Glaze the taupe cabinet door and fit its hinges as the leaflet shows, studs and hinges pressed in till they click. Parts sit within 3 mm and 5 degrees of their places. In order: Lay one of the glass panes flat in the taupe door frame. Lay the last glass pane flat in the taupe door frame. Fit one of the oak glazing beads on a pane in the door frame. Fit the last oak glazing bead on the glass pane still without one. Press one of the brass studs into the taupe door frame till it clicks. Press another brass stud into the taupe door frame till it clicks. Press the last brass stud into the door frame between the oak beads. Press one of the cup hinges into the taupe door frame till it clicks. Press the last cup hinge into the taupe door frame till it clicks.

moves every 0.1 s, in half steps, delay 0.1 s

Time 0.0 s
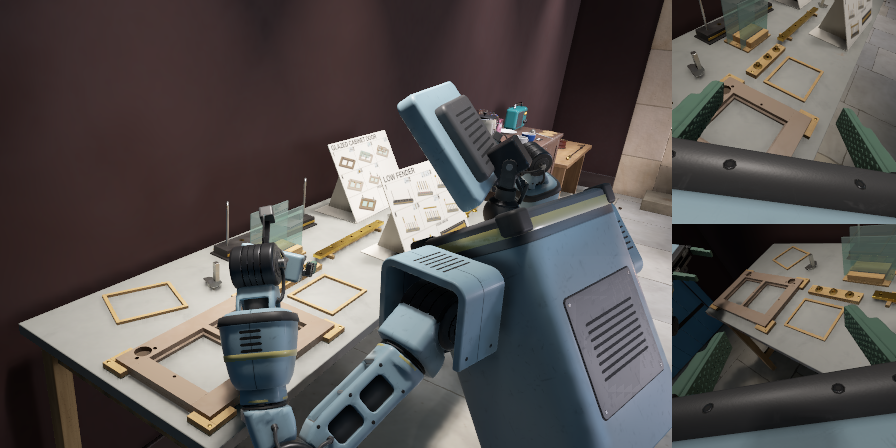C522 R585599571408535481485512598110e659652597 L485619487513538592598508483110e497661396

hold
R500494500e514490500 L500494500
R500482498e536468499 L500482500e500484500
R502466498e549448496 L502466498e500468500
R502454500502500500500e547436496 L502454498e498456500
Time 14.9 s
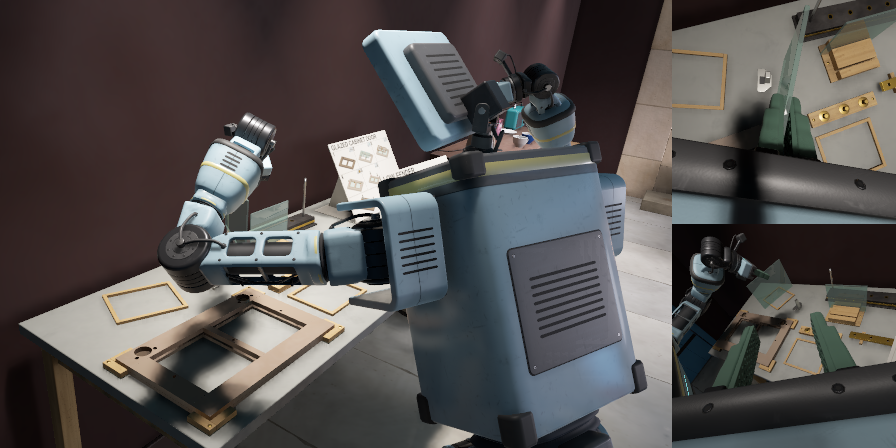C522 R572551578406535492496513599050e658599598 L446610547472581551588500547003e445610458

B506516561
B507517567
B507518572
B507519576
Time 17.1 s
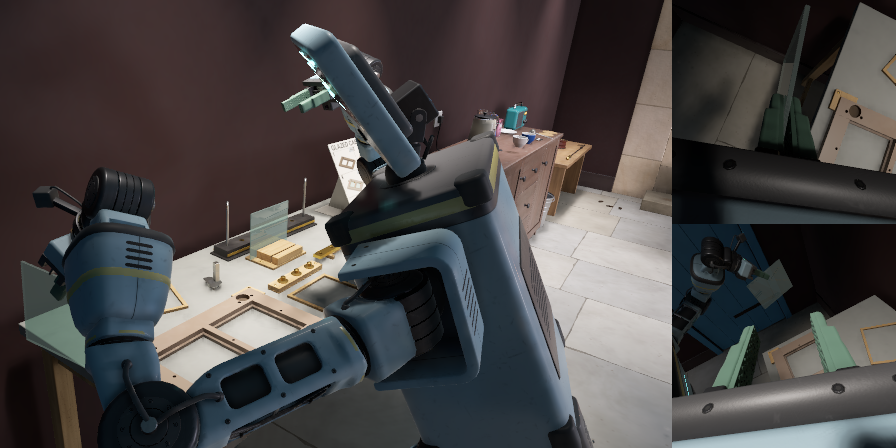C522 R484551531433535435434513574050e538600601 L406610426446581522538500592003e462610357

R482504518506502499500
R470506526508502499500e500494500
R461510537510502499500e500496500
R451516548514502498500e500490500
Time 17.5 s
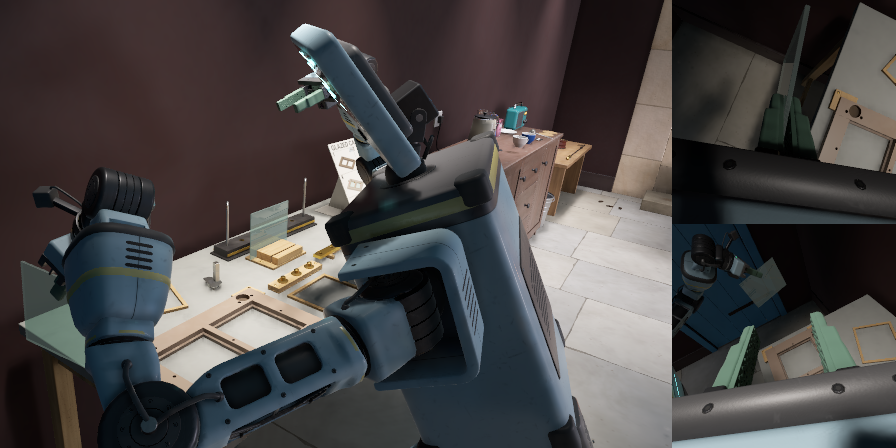C522 R478552535432538437435509575050e538599601 L406610426446581522538500592003e462610357

R444524557517502496500e498492500
R441530567519502494500e498492500
R438540575523502493500e498488500
R439548585525502491500e500488500
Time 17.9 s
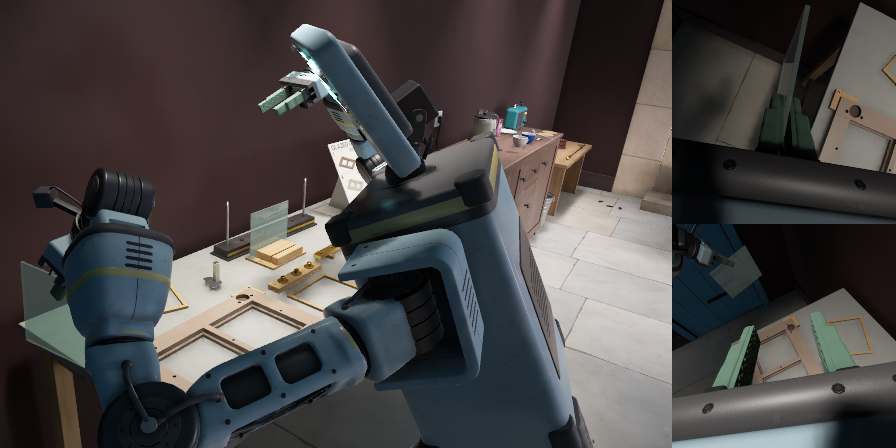C522 R466557548433548443436502577050e537597600 L406610426446581522538500592003e462610357

R444560594526500489500e500490500
R451568601526498487500e500490500
R458576606526496485500e500490500
R470580609526494483500e502488500
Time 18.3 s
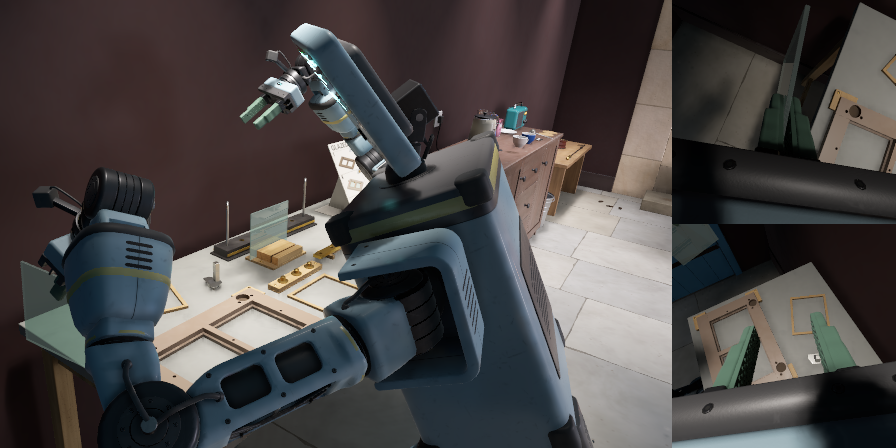C522 R454571569439564453434493575050e537595600 L406610426446581522538500592003e462610357

R482584611526494483500e504484502
R496586608525492481500e502486502
R510584608521490480500e504492501
R523578604519490480500e502492500
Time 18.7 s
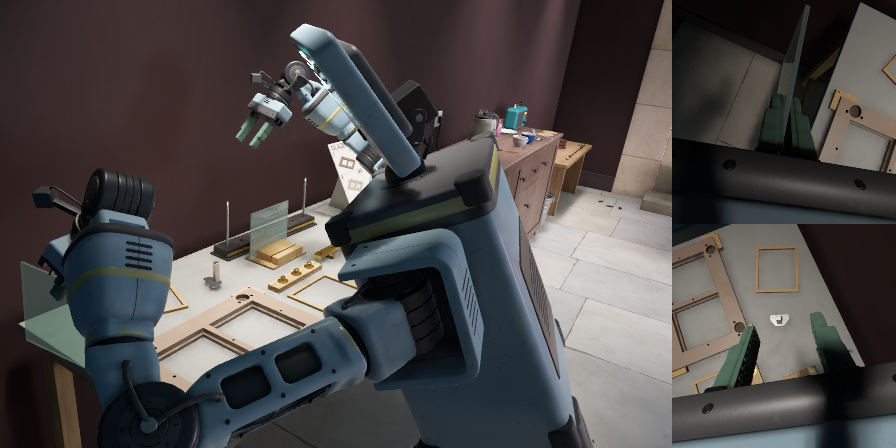C522 R450589593452579463428489569050e538592601 L406611426446581522538500592003e462610357

R532572595517490480500e502490500
R539568586513490479500e500492500
R543558576510490481500e500492500
R544548566508490485500e504492501
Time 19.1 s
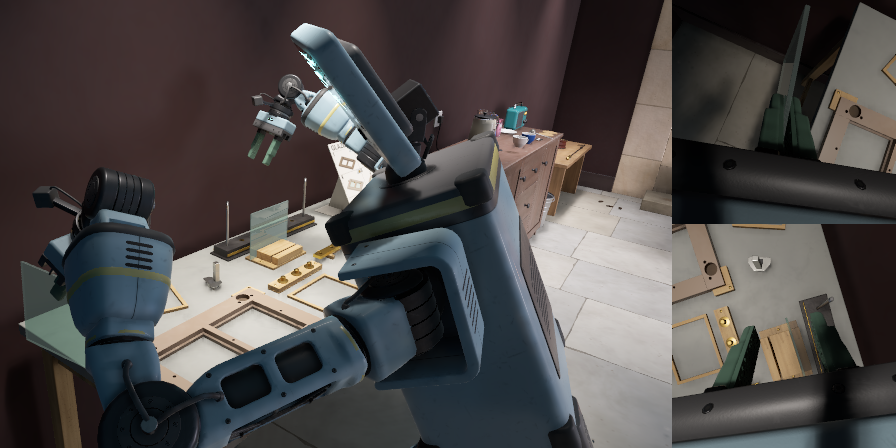C522 R457605614467589468422493562050e538590601 L406610426446581522538500592003e462610357

R543538556506492487500
R541532546505494489500
R532524534503496490500
R523516525501496492500
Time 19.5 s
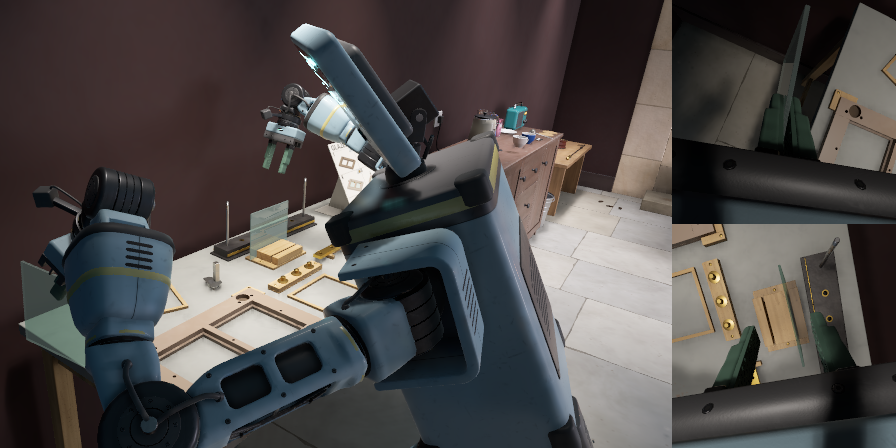C522 R466613625477593470418498557050e538590601 L406610426446581522538500592003e462610357

R514510514
hold
hold
hold
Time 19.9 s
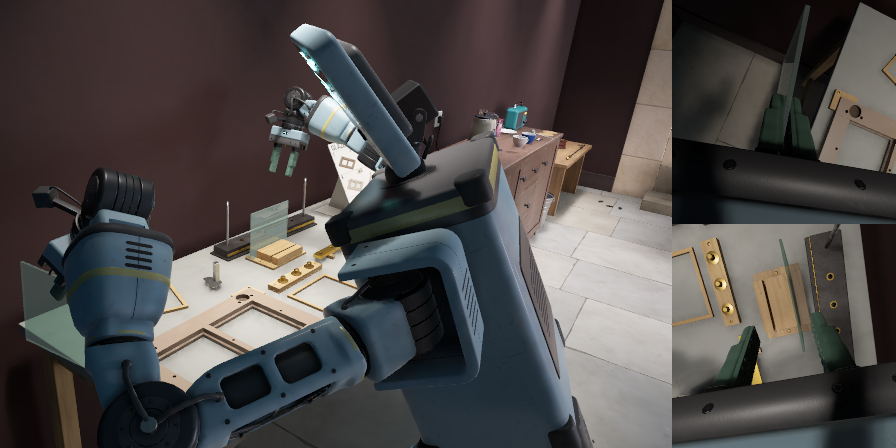C522 R469615628480593470417500556050e538590601 L406610426446581522538500592003e462610357

R483510492502500500500
R468526486502498500500
R470552482
R482574486
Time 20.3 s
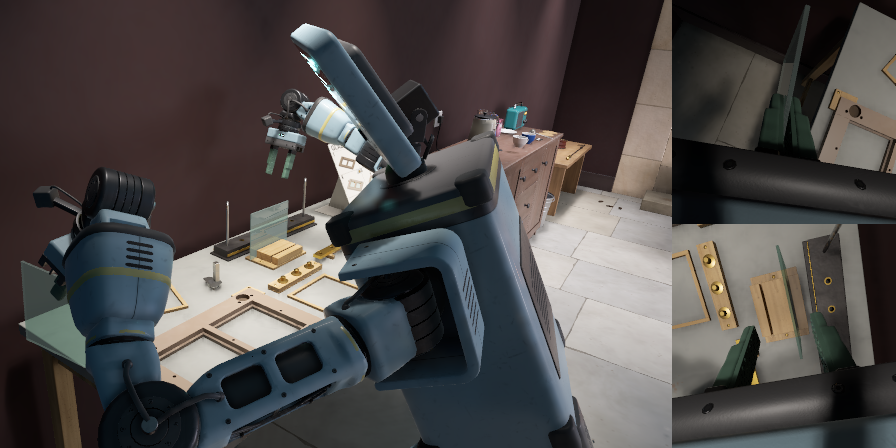C522 R464619626480594471417500555050e536592600 L406610426446581522538500592003e462610357

R491584489
R495584491
R497574494
R499560496
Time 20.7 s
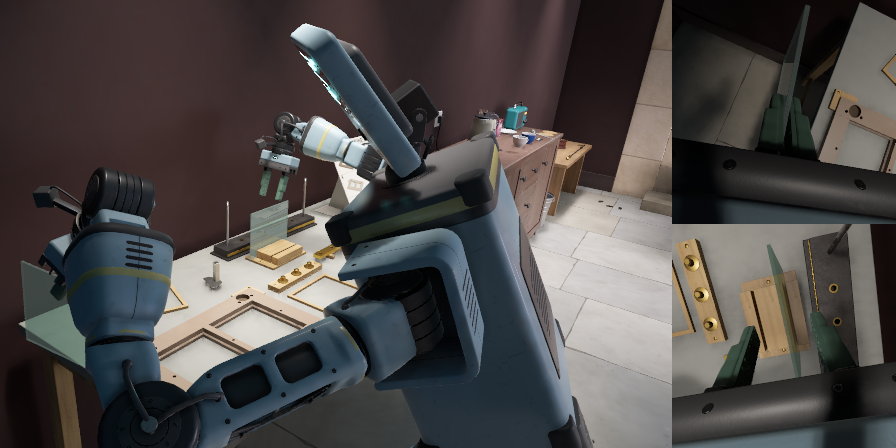C522 R462637623480594471417500555050e539601601 L406610426446581522538500592003e462610357

R502548500
R502538500
R502520500
R500506500
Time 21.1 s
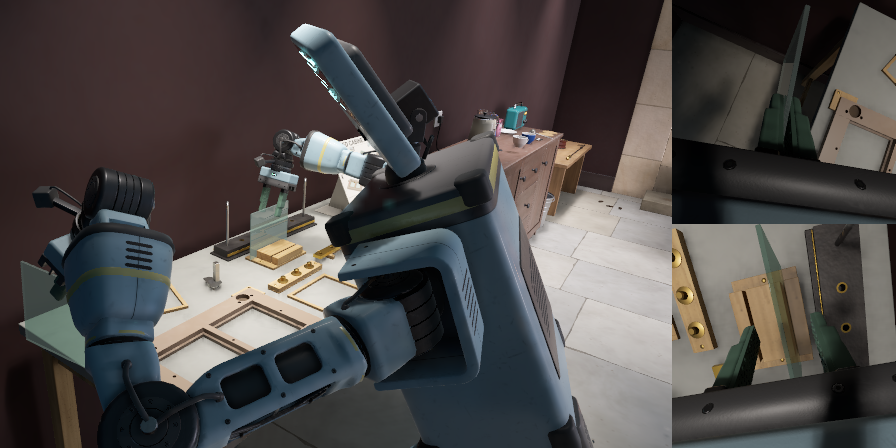C522 R462647623480593470417500555050e540604601 L406610426446581522538500592003e462610357

hold
R500500500500498500460
R500500500500500500460
R500500500500500500460
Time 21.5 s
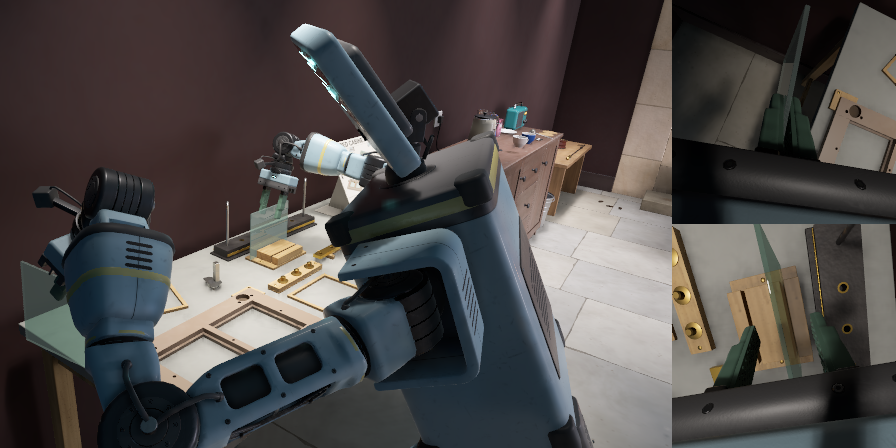C522 R462647623480593470416500555036e539604601 L406610426446581522538500592003e462610357

R502500500500500500471
hold
hold
hold
